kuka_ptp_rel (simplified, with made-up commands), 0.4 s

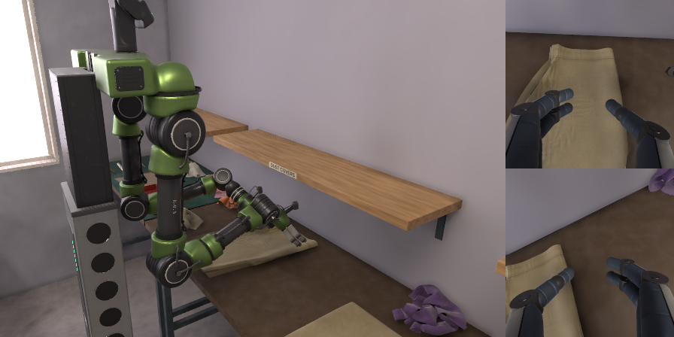R joints -7 -13 121 29 -56 97, 539 -152 908, 65 -14 -75, -32 -94 -9, 46, tips 0 -32 145, 12 32 147, -12 31 147. L joints -15 -9 116 45 -69 82, 509 26 892, 59 -20 -78, -17 -98 12, 46, tips 0 32 145, 12 -32 147, -12 -32 146. Torso joints 628. Base. Camera -244 -1159 1607, 48 81 -33, 86 -51 0

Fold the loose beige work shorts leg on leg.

R: PTP_REL {A1 -2.82, A2 3.81, A3 -4.48, A4 -2.77, A5 2.57, A6 12.56}
R: GRIP(43.2)
R: SET_thumb({thumb_x 0.0, thumb_y -3.9, thumb_z 2.0})
R: SET_index({index_x 0.0, index_y 1.2, index_z 0.3})
R: SET_middle({middle_x 0.0, middle_y 3.1, middle_z 0.8})
L: PTP_REL {A1 0.75, A2 2.02, A3 -3.08, A4 -2.62, A5 6.94, A6 12.77}
L: GRIP(42.6)
L: SET_thumb({thumb_x 0.0, thumb_y 3.7, thumb_z 1.4})
L: SET_index({index_x 0.0, index_y -2.0, index_z 1.1})
L: SET_middle({middle_x 0.0, middle_y -1.9, middle_z 1.1})
